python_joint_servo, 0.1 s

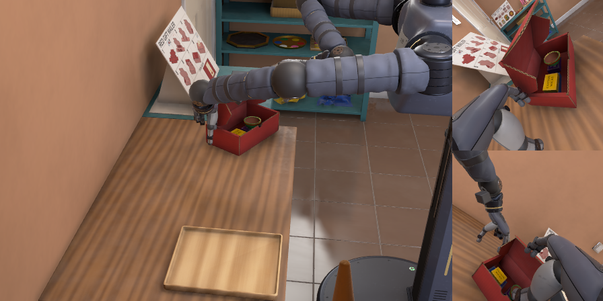R joints 86 28 -113 139 10 -109 116, 453 -84 1002, 49 -4 -87, 87 -8 49, 69, tips 15 5 124, 24 89 125, 6 89 125, -10 40 66, -21 39 60. L joints 85 9 -118 46 -30 46 106, 639 -9 882, 0 -5 -100, -10 99 -5, 71, tips 15 -4 124, 23 -90 126, 6 -90 125, -10 -40 66, -21 -39 59. Torso joints 727. Base. Camera 360 1553 1763, 13 -85 -51, -99 -15 0
right.servo_j([1.509, 0.489, -1.975, 2.419, 0.181, -1.908, 2.019])
right.gripper.move(0.069)
right.move_thumb(0.015, 0.005, 0.124)
right.move_index(0.024, 0.089, 0.125)
right.move_middle(0.006, 0.089, 0.125)
right.move_ring(-0.010, 0.040, 0.066)
right.move_little(-0.021, 0.039, 0.060)
left.servo_j([1.490, 0.149, -2.065, 0.808, -0.519, 0.801, 1.851])
left.gripper.move(0.071)
left.move_thumb(0.015, -0.004, 0.124)
left.move_index(0.023, -0.090, 0.126)
left.move_middle(0.006, -0.090, 0.125)
left.move_ring(-0.010, -0.040, 0.066)
left.move_little(-0.021, -0.039, 0.059)
torso.move(0.727)
base.move(0.000, 0.000, 0.000)

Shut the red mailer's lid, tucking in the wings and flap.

right.servo_j([1.523, 0.525, -2.080, 2.478, 0.258, -2.004, 2.200])
left.servo_j([1.422, 0.216, -1.992, 0.832, -0.485, 0.778, 1.738])
left.move_ring(-0.010, -0.041, 0.065)
torso.move(0.730)
base.move(0.000, 0.000, 0.001)
